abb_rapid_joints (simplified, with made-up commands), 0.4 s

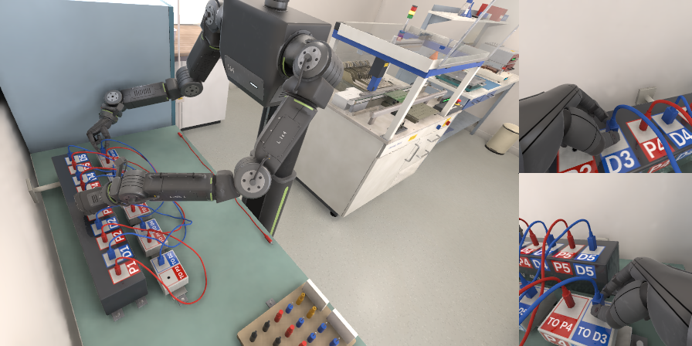R joints 3 26 10 67 86 -57 -28, 473 -316 63, 4 71 -70, 100 -2 3, 3, tips 15 28 104, 14 50 106, 6 38 53, -9 36 47, -18 35 43. L joints 29 9 -44 66 42 -29 38, 576 -46 108, 0 -70 -72, -100 2 -2, 2, tips 15 -29 104, 14 -51 106, 6 -38 53, -9 -36 47, -19 -35 43. Torso joints 933. Base. Camera 611 612 743, -56 -53 -64, -77 61 18
T_ROB_R: MoveAbsJ [2.8,25.6,9.7,66.7,85.6,-57.2,-28.3], v10, fine, tool0;
T_ROB_R: g_MoveTo 2.6;
T_ROB_R: Set_thumb [14.8,28.5,103.9];
T_ROB_R: Set_index [13.9,49.7,105.5];
T_ROB_R: Set_middle [5.8,37.7,52.5];
T_ROB_R: Set_ring [-8.9,36.0,47.2];
T_ROB_R: Set_little [-18.2,35.0,42.7];
T_ROB_L: MoveAbsJ [29.2,9.2,-44.2,65.8,42.2,-28.5,38.3], v10, fine, tool0;
T_ROB_L: g_MoveTo 2.3;
T_ROB_L: Set_thumb [14.6,-29.2,103.8];
T_ROB_L: Set_index [14.3,-50.5,105.6];
T_ROB_L: Set_middle [5.7,-37.6,52.7];
T_ROB_L: Set_ring [-8.9,-36.1,47.3];
T_ROB_L: Set_little [-18.6,-35.2,42.8];
Set_torso [933.3];
Set_base [0.0,0.0,0.0];

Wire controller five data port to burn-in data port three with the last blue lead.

T_ROB_R: MoveAbsJ [1.4,25.8,9.7,70.0,84.7,-56.9,-25.9], v40, fine, tool0;
T_ROB_R: g_MoveTo 5.5;
T_ROB_R: Set_thumb [14.8,26.3,104.1];
T_ROB_R: Set_index [13.9,51.9,105.8];
T_ROB_R: Set_middle [5.7,37.7,53.1];
T_ROB_R: Set_ring [-9.1,36.1,47.2];
T_ROB_R: Set_little [-17.9,35.1,42.5];
T_ROB_L: MoveAbsJ [28.8,9.6,-43.5,68.2,40.4,-30.6,39.9], v30, fine, tool0;
T_ROB_L: g_MoveTo 5.6;
T_ROB_L: Set_thumb [14.7,-26.6,104.1];
T_ROB_L: Set_index [14.3,-53.2,105.8];
T_ROB_L: Set_middle [5.7,-37.6,52.6];
T_ROB_L: Set_ring [-8.9,-36.2,47.2];
T_ROB_L: Set_little [-17.7,-34.4,43.3];
